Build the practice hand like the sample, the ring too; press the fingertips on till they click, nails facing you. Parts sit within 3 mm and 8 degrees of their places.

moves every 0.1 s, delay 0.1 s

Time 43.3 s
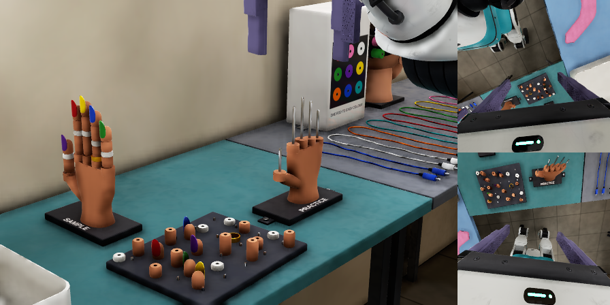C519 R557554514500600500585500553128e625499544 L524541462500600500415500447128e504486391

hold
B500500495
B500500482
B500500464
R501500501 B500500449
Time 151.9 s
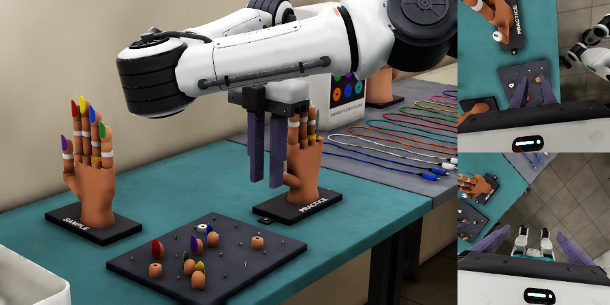C519 R613554535500600500600500490128e685499518 L517611524500600501573500432030e480549460

L492529483
L496520492
L498510498
hold
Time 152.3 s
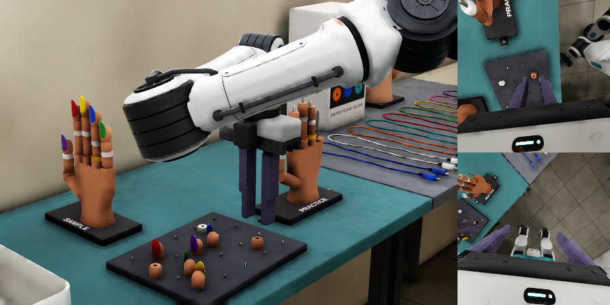C519 R613554535500600500599500490128e685499518 L514622518500600500573500432030e484559449

hold
hold
L500505500
L500511500
L500517500
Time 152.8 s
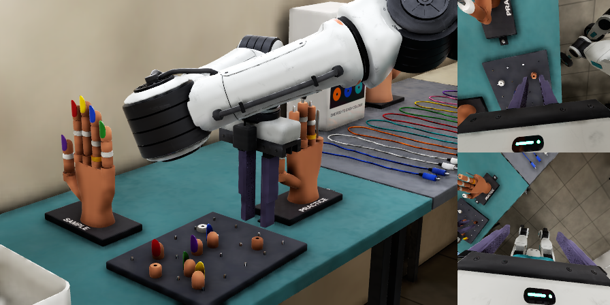C519 R613554535500600500600500490128e685499518 L514623518500600500573500432030e484559449

L501520500
L500518500
L500513500
L500507500
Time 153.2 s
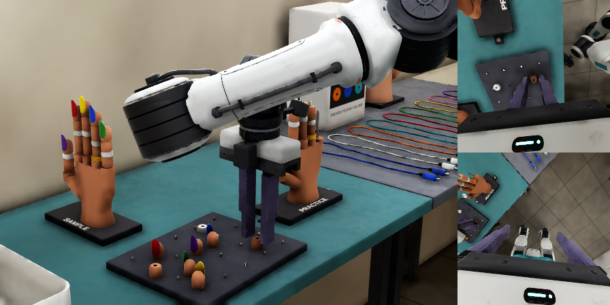C519 R613554535500600500600500490128e685499518 L514631518500600500573500432030e484559449

hold
hold
L500500500500500500470
hold
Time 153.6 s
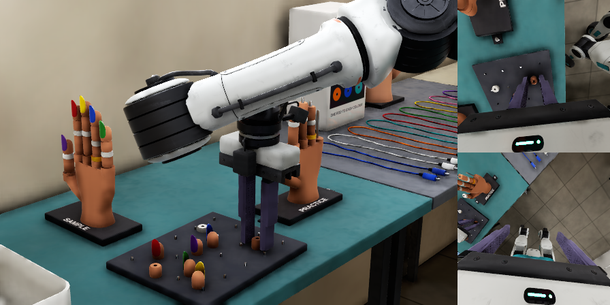C519 R613554535500600500600500490128e685499518 L514633518500600500573500432030e484560449

hold
hold
hold
hold
L500492501
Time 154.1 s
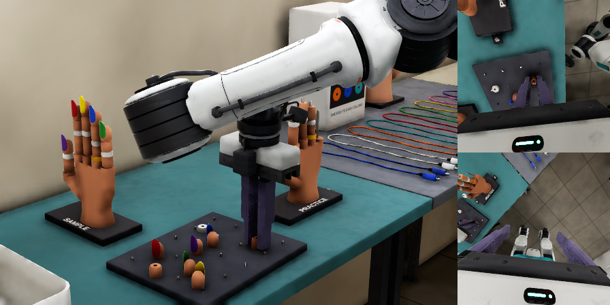C519 R613554535500600500600500490128e685499518 L514633518500600500573500432018e484560449

L501482501
L503469504
L505460510
L509456520
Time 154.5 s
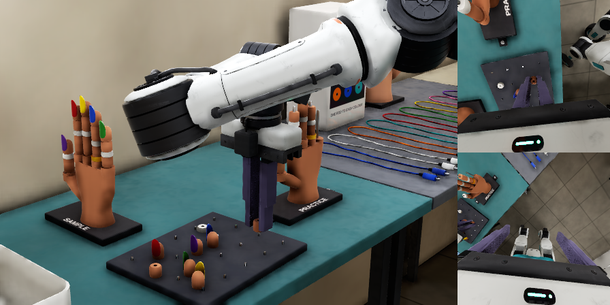C519 R613554535500600500600500490128e685499518 L515623519500600501573501432018e484559450

L514457529e487457543
L516459534
L518461536
L518462537
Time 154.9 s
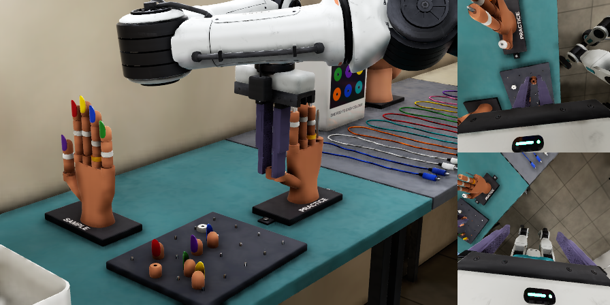C519 R613554535500600500600500490128e685499518 L521604532499600500573500432018e480541467

L518462537
L518462537
L518463538e523459533
L520468541e526468535
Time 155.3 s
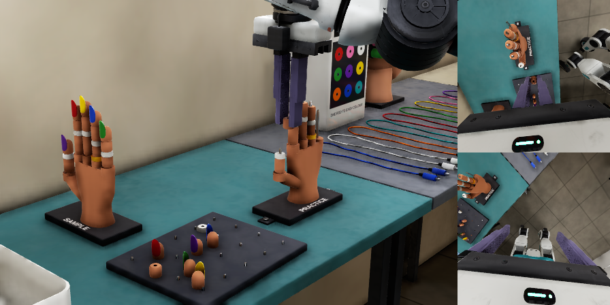C519 R613554535500600500600500490128e685499518 L529588547499600500573500432018e486513485

L521475544
L523485547
L523494548
L521501542
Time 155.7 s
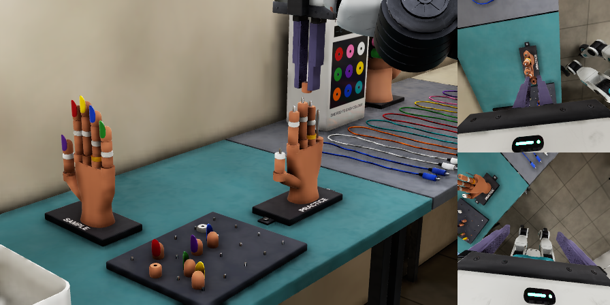C519 R613554535500600500600500490128e685499518 L539578567500600499573500432018e500500501

L516507533
L508516520
L502523508
L499524502
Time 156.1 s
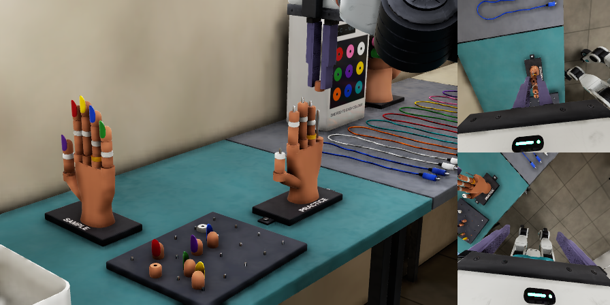C519 R613554535500600500600500490128e685499518 L545583579500600500573500432018e512499513

L499521500
L500516499
L500510500e497507501
L500505500
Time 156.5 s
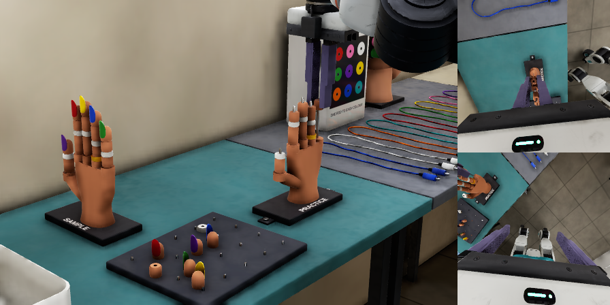C519 R613554535500600500600500490128e685499518 L545591579500600500573500432018e512502515

hold
hold
hold
L500506500
L500513500
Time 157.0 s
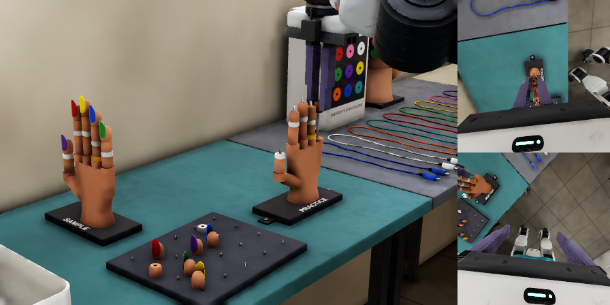C519 R613554535500600500600500490128e685499518 L545592579499600500573500432018e511504515

L500521500
L500526500
L500523501
L500517501500500500512
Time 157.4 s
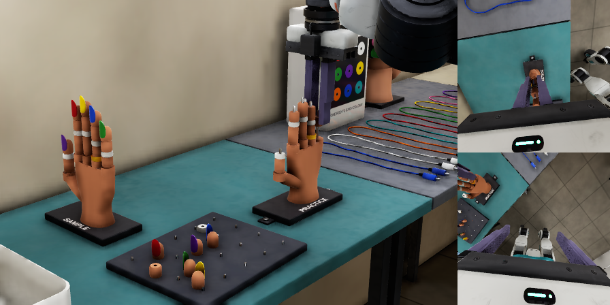C519 R613554535500600500600500490128e685499518 L545600579500600500573500432018e511507517

L500508500
hold
hold
hold
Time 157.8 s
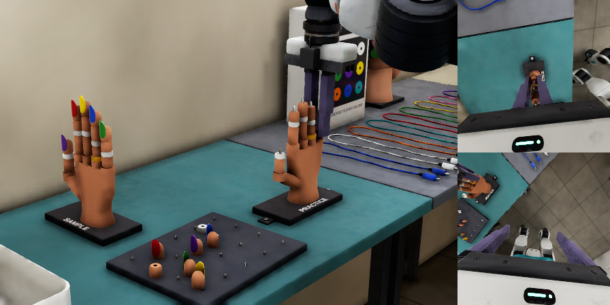C519 R613554535500600500600500490128e685499518 L545605579500600500573500432028e512508518

hold
hold
hold
L500492500
L500483500
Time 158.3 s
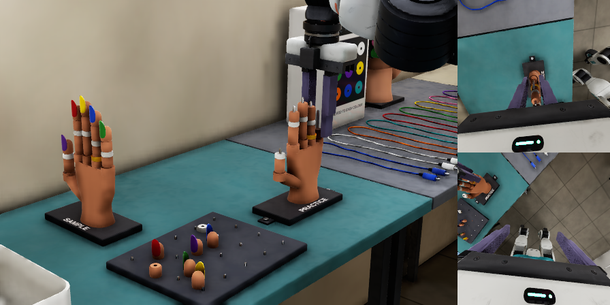C519 R613554535500600500600500490128e685499518 L545604579500600500573500432030e512508518

L500469500
L500458500
L497456498e495487489
L493462494
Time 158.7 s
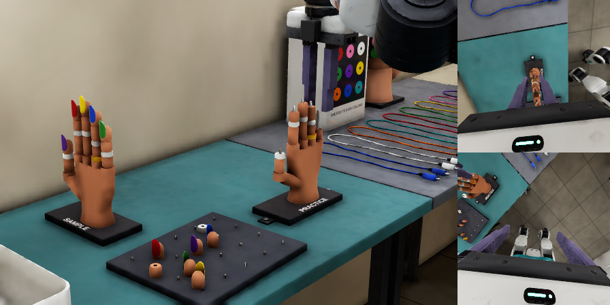C519 R613554535500600500600500490128e685499518 L545590579500600500573500432030e511503515

L483477486500501500500
L473491477500503500500
L464501470499508500500
L460507467499513500500
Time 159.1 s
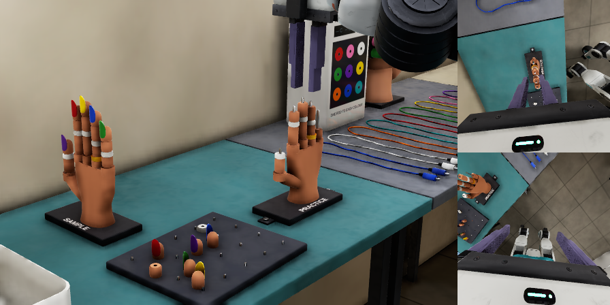C519 R613554535500600500600500490128e685499518 L536581571500600501571501429030e504501507

L461516466499518500500
L463524467499522500500
L464530469500524500500
L465532471500525501500
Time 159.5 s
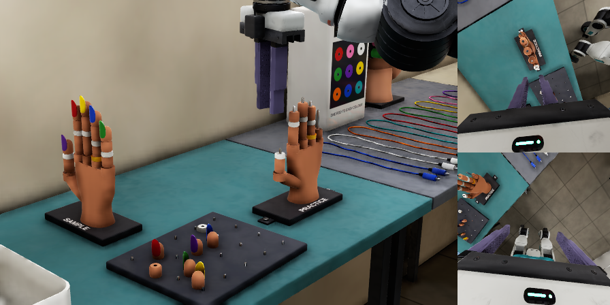C519 R613554535500600500600500490128e685499518 L519589557501600500548500412030e490509491

L465533471499526501500
L466533471499526501500
L466533471500524500500
L467533471500521500500e496554463
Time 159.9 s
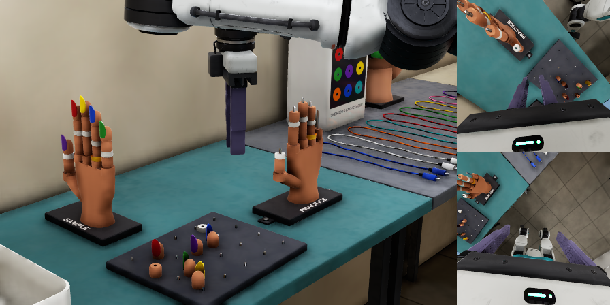C519 R613554535500600500600500490128e685499518 L504603545500600500511500401030e481528476

L470536475499517501500e501542471
L476536480499512501500e503528479
L486529489500506501500e502514487
L493520495500502501500
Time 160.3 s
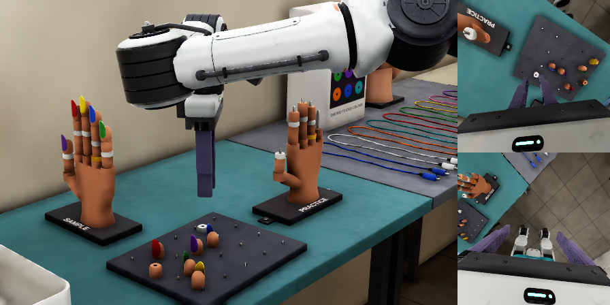C519 R613554535500600500600500490128e685499518 L492619536501600500489500401030e480547462

L498510498
hold
hold
hold
L500506501
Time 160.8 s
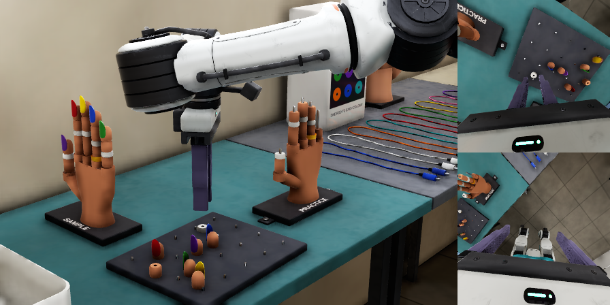C519 R613554535500600500600500490128e685499518 L491622535500600500488500401030e480548461

L500513501
L499519500
L500522500
L500520500
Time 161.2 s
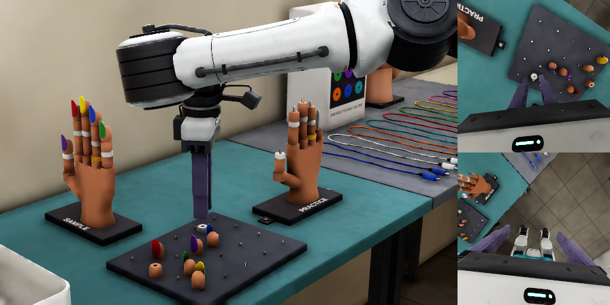C519 R613554535500600500600500490128e685499518 L491627535500600500488500401030e480547462

L500515500
L500508500
hold
hold
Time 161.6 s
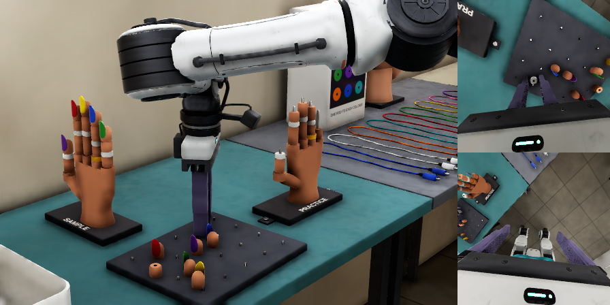C519 R613554535500600500600500490128e685499518 L491634535500600500488500401030e480546464

L500500500500500500470
hold
hold
hold
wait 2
